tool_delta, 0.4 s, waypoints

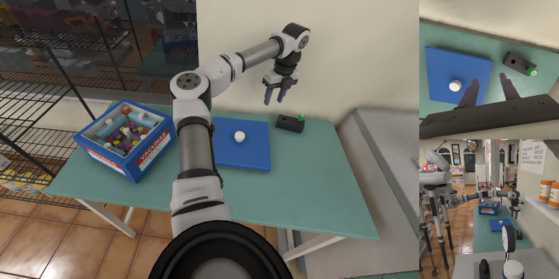R 244 441 566, 0 100 0, 96 0 29, 46. Base. Head 8 50. Camera 598, 0 77 64, 100 0 0

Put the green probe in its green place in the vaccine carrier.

R462616508500498503500 B500500500
